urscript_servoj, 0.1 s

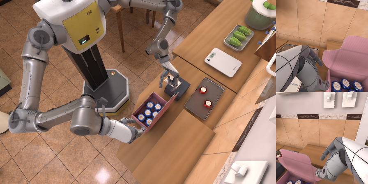R joints 48 59 -27 112 68 -61 62, 705 -207 261, 6 60 -79, 99 4 11, 16, tips 15 28 134, 17 73 135, 6 47 80, -11 43 71. L joints 58 56 -71 122 21 -60 132, 666 82 135, 24 -64 -72, -92 -38 3, 31, tips 13 -18 134, 16 -83 135, 7 -47 80, -11 -43 71. Torso joints 739. Base. Camera 806 -311 896, -29 31 -90, 74 67 -1
servoj([0.8388, 1.0286, -0.4747, 1.9484, 1.1857, -1.0608, 1.0737]) # right
rq_move(215) # right
set_thumb([0.015, 0.028, 0.134]) # right
set_index([0.017, 0.073, 0.135]) # right
set_middle([0.006, 0.047, 0.080]) # right
set_ring([-0.011, 0.043, 0.071]) # right
servoj([1.0131, 0.9794, -1.2317, 2.1320, 0.3715, -1.0456, 2.3100]) # left
rq_move(178) # left
set_thumb([0.013, -0.018, 0.134]) # left
set_index([0.016, -0.083, 0.135]) # left
set_middle([0.007, -0.047, 0.080]) # left
set_ring([-0.011, -0.043, 0.071]) # left
set_torso([0.739])
set_base([0.000, 0.000, 0.0000])

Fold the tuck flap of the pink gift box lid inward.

servoj([0.9309, 0.9377, -0.5497, 1.9352, 1.0407, -1.1181, 1.1820]) # right
rq_move(214) # right
set_thumb([0.015, 0.027, 0.135]) # right
set_index([0.017, 0.073, 0.136]) # right
servoj([0.9890, 1.0759, -1.2162, 2.0399, 0.4569, -0.7114, 2.1511]) # left
rq_move(177) # left
set_middle([0.007, -0.047, 0.079]) # left
set_ring([-0.011, -0.044, 0.071]) # left
set_base([0.000, 0.000, 0.0003])
